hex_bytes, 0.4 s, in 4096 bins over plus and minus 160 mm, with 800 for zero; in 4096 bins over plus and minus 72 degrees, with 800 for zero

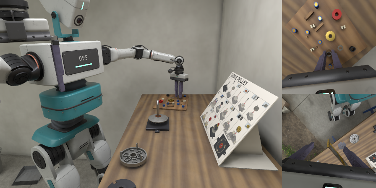R -275 112 419, 0 100 1, 82 -1 57, 128. L 260 415 1255, 0 100 0, -65 0 76, 23. Camera 1273, -1 30 95, 100 5 0

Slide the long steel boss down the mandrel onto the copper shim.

8008008008008008000007FE7FF7BA800800800EC5
